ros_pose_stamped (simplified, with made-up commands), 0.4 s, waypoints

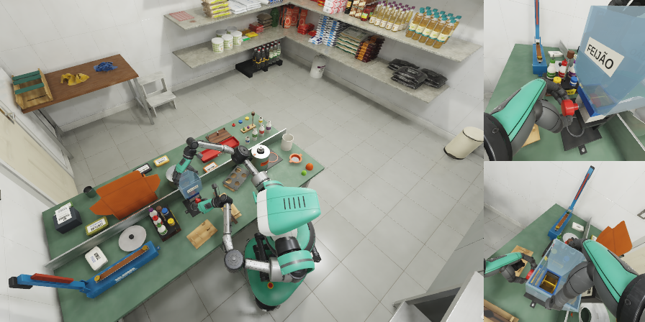R 533 -353 1155, -10 20 -97, 88 48 1, 96, tips 18 -19 119, 21 112 119, 4 111 121, -13 111 119, -28 111 97. L 498 -289 988, 36 -65 -67, -89 -45 -4, 28, tips 13 -25 124, 24 -69 125, 6 -68 124, -10 -43 56, -22 -42 51. Base. Camera 383 436 2216, -14 -62 -77, -98 21 1
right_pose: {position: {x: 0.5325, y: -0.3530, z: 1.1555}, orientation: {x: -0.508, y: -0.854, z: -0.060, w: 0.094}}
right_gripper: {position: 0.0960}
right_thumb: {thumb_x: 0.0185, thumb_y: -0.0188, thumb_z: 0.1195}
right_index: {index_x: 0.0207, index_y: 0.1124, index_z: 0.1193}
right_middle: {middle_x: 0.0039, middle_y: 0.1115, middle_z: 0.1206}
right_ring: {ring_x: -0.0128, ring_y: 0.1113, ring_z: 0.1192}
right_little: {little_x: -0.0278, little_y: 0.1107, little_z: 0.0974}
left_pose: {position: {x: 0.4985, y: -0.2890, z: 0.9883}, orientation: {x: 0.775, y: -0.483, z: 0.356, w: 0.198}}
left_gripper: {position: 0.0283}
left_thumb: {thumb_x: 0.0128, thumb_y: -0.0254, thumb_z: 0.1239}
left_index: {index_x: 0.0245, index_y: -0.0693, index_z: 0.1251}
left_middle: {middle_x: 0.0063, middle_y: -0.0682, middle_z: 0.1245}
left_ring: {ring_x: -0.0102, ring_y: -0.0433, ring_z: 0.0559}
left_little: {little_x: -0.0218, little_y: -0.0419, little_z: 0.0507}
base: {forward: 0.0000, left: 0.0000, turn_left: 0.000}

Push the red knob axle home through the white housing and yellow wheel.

right_pose: {position: {x: 0.5351, y: -0.3540, z: 1.1440}, orientation: {x: -0.510, y: -0.852, z: -0.064, w: 0.099}}
right_thumb: {thumb_x: 0.0175, thumb_y: 0.0207, thumb_z: 0.1255}
right_index: {index_x: 0.0208, index_y: 0.0913, index_z: 0.1247}
right_middle: {middle_x: 0.0044, middle_y: 0.1034, middle_z: 0.1220}
right_ring: {ring_x: -0.0126, ring_y: 0.1042, ring_z: 0.1217}
right_little: {little_x: -0.0279, little_y: 0.1078, little_z: 0.0994}
left_pose: {position: {x: 0.5036, y: -0.3051, z: 0.9869}, orientation: {x: 0.772, y: -0.489, z: 0.354, w: 0.201}}
left_gripper: {position: 0.0135}
left_thumb: {thumb_x: 0.0202, thumb_y: -0.0683, thumb_z: 0.1040}
left_index: {index_x: 0.0213, index_y: -0.0462, index_z: 0.1172}
left_middle: {middle_x: 0.0055, middle_y: -0.0481, middle_z: 0.1155}
